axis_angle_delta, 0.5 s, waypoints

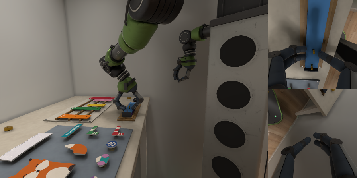R 277 -224 133, 53 0 -85, 85 0 53, 6, tips 0 -13 146, 12 11 147, -12 11 147. L 277 139 17, -1 -1 -100, -71 -71 2, 27, tips 0 22 129, 12 -22 131, -12 -22 131. Base. Camera -231 466 218, 80 -57 -17, -58 -81 -3

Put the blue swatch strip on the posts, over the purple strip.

right position: 0.0 0.0 0.0; gripper: 0.6; thumb: 0.0 0.0 0.0; index: 0.0 -0.1 -0.1; middle: 0.0 -0.1 -0.1
left position: -0.1 0.0 -0.8; gripper: 1.2; thumb: 0.0 -0.7 -0.3; index: 0.0 0.4 -0.2; middle: 0.0 0.5 -0.2
base: 0.0 0.0 0.0
